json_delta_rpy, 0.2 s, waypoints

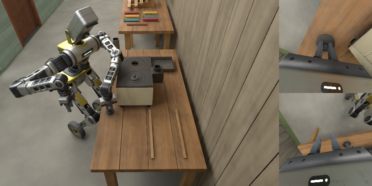R 330 -401 198, -1 0 -100, -55 84 0, 31. L 425 -173 23, 0 0 -100, 56 83 0, 17. Base. Camera 1127 -850 1065, -40 61 -68, 84 55 -1

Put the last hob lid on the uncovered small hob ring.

{"right": {"position": {"x": -0.2, "y": 0.3, "z": 0.1}}, "left": {"position": {"x": 0.0, "y": 0.1, "z": 2.7}, "rotation": {"roll": 0.0, "pitch": 0.1, "yaw": 0.1}, "grip": 0.00}, "base": {"forward": 0.1, "left": 0.0, "turn_left": 0.0}}
